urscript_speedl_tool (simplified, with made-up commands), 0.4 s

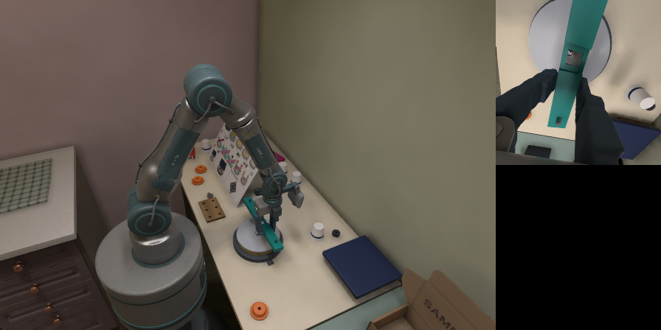R 86 904 798, 2 100 0, 92 -2 40, 35. Base. Camera 1022, 0 61 79, 100 0 0

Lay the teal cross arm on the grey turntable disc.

speedl(in_tool([0.001, -0.019, 0.038, 0.00, 0.00, 0.00]), a=5)
rq_move(182)
set_base([0.000, 0.000, 0.000])
